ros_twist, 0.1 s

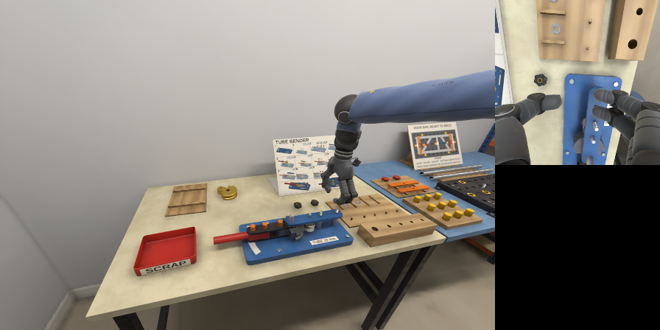R 834 -156 133, 0 -1 -100, -89 -46 0, 49, tips 0 -37 159, 15 35 161, -15 35 161. Base. Camera 146 19 585, 86 24 -44, 26 -97 0

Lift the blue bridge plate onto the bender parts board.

twist: {linear: {x: -0.226, y: 0.176, z: 0.006}, angular: {x: 0.00, y: 0.03, z: 0.00}}
gripper: {position: 0.049}
thumb: {thumb_x: 0.000, thumb_y: 0.000, thumb_z: 0.000}
index: {index_x: 0.000, index_y: 0.000, index_z: 0.000}
middle: {middle_x: 0.000, middle_y: 0.000, middle_z: 0.000}
cmd_vel: {linear: {x: 0.000, y: 0.000}, angular: {z: 0.00}}
